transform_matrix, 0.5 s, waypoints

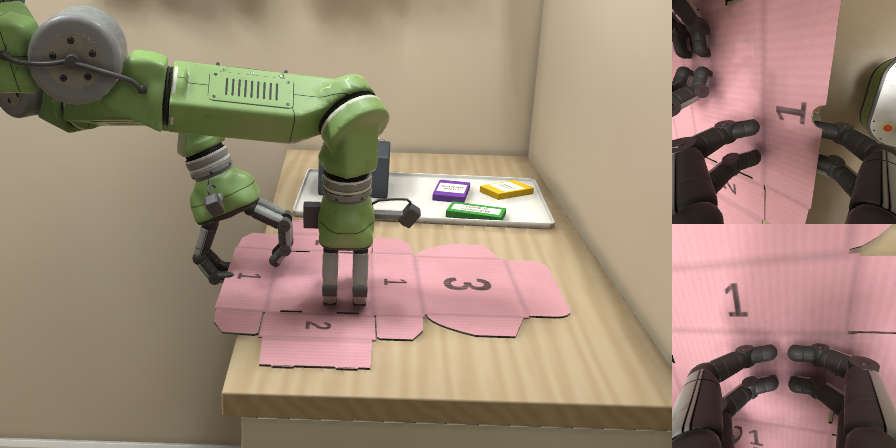R 589 -60 0, 0 16 -99, 5 -99 -16, 9, tips 18 -14 130, 18 12 128, -18 12 128, -18 -14 131. L 464 12 -1, 40 -5 -92, -92 -7 -40, 49, tips 18 33 131, 18 -32 131, -18 -32 131, -18 32 131. Base. Camera 644 -1129 481, -6 94 -34, 100 7 3
right matrix: 0.999 0.054 0.002 0.589 0.053 -0.986 0.158 -0.060 0.010 -0.157 -0.987 0.000; gripper: 0.009; thumb: 0.018 -0.014 0.130; index: 0.018 0.012 0.128; middle: -0.018 0.012 0.128; ring: -0.018 -0.014 0.131
left matrix: 0.046 -0.915 0.400 0.464 -0.997 -0.070 -0.045 0.012 0.069 -0.397 -0.915 -0.001; gripper: 0.049; thumb: 0.018 0.033 0.131; index: 0.018 -0.032 0.131; middle: -0.018 -0.032 0.131; ring: -0.018 0.032 0.131
base: 0.000 0.000 0.000

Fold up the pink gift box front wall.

right matrix: 0.999 0.052 -0.010 0.587 0.053 -0.984 0.169 -0.059 -0.001 -0.170 -0.986 -0.012; gripper: 0.015; index: 0.018 0.017 0.133; middle: -0.018 0.016 0.133
left matrix: 0.048 -0.946 0.321 0.493 -0.942 -0.149 -0.301 0.015 0.332 -0.288 -0.898 0.047; gripper: 0.036; thumb: 0.018 0.031 0.130; index: 0.018 -0.032 0.130; ring: -0.018 0.032 0.130
